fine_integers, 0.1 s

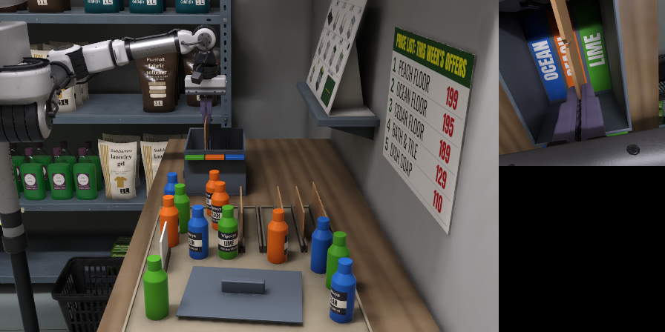R 589 409 191, 0 0 -100, -100 0 0, 2. Base. Camera 668 -1063 587, 3 94 -34, 100 -3 1
58947,40924,19089,-22256,22158,3,223,0,0,0

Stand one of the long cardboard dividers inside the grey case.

58945,40906,16816,-22256,22152,-3,17,-4,-6,0
